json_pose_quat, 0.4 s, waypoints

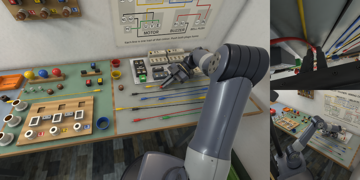R 485 179 20, -53 55 -64, -72 -69 0, 10. Base. Head 20 52. Camera 12 179 545, 58 21 -79, 34 -94 0
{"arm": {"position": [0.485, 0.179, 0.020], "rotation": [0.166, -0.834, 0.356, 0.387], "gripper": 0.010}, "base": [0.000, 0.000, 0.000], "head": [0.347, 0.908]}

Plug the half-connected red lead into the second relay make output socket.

{"arm": {"position": [0.501, 0.175, 0.139], "rotation": [0.073, -0.930, 0.264, 0.246], "gripper": 0.000}}
